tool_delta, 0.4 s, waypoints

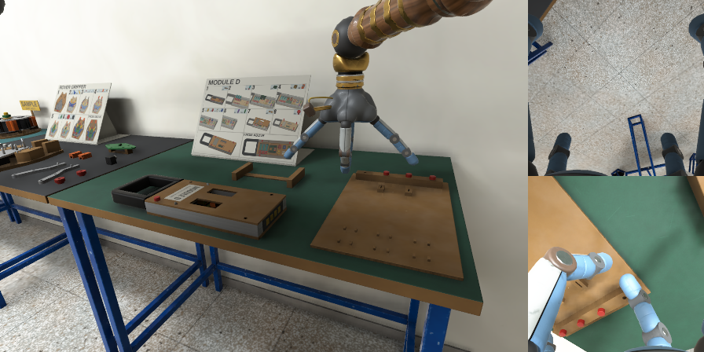R 187 244 697, 0 100 0, 33 0 94, 19, tips 0 -20 179, 146 0 158, 0 19 179, -146 0 157. L -1096 89 809, 0 100 0, 91 0 -42, 195, tips 0 110 179, 110 0 179, 0 -110 179, -110 0 179. Base. Camera 306, -2 35 93, 100 6 0

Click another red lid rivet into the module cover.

R422546506500499493501t500500500i500500500m500500500r501500501 L500500500
